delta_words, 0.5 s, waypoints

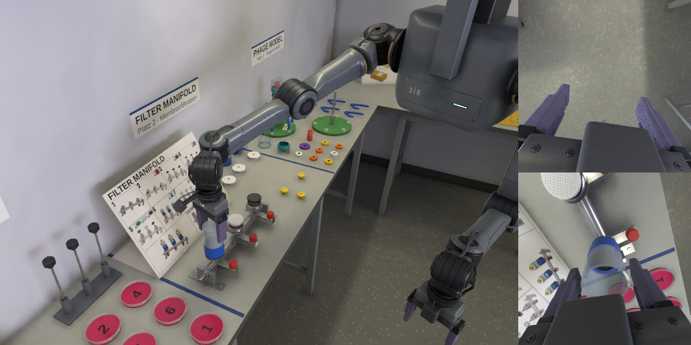R -134 743 810, 0 100 0, 74 0 -68, 67. L 411 842 564, 0 100 0, -65 0 76, 94. Base. Camera 904, 0 56 83, 100 0 0

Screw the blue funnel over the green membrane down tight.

R right 0 cw 5 close 16 B500500500
